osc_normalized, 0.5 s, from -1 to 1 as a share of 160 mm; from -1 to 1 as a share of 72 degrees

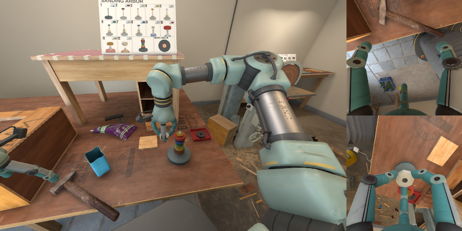R 454 -158 961, 1 0 -100, 92 -38 0, 35, tips 0 -24 146, 23 13 146, -22 13 146. L 398 270 985, 0 0 -100, 0 -100 0, 142, tips 0 82 147, 71 -41 147, -71 -41 147. Base. Head -25 33. Camera 106 -36 1301, 76 -35 -55, -42 -91 0

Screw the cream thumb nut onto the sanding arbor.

[0.079, -0.385, 0.002, 0.001, -0.001, 0.004, 0.72, 0.000, 0.000, 0.000, 0.000, 0.000, 0.000, 0.000, 0.000, 0.000, -0.001, -0.004, 0.002, 0.000, 0.000, 0.000, -1.00, 0.000, 0.000, 0.000, 0.000, 0.000, 0.000, 0.000, 0.000, 0.000, 0.000, 0.000, 0.000, 0.000, 0.000]
